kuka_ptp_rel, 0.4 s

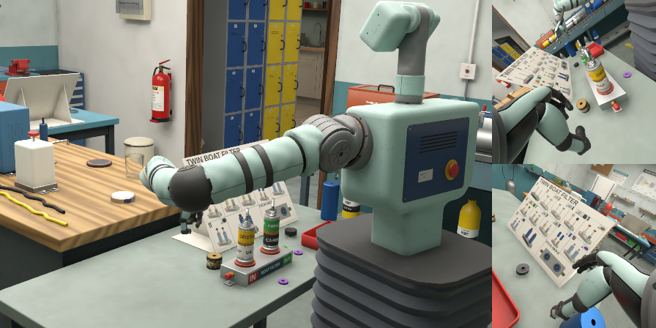R joints 33 50 -17 87 102 -81 18, 521 -272 179, -16 29 -94, 88 48 0, 72, tips 13 -3 104, 18 81 105, 3 82 105. L joints 15 77 -24 102 129 -70 -27, 378 339 148, -16 -10 -98, -50 87 -1, 21, tips 14 -16 90, 14 -63 92, 5 -36 62. Torso joints 325. Base. Camera -837 1138 722, 76 -60 -26, -61 -79 4

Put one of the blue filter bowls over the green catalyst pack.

R: PTP_REL {A1 4.72, A2 -1.09, A3 3.13, A4 -20.41, A5 7.23, A6 -4.02, A7 -16.45}
R: GRIP(72.2)
L: PTP_REL {A1 -0.08, A2 0.12, A3 0.10, A4 0.11, A5 0.08, A6 0.03, A7 0.00}
L: GRIP(21.1)
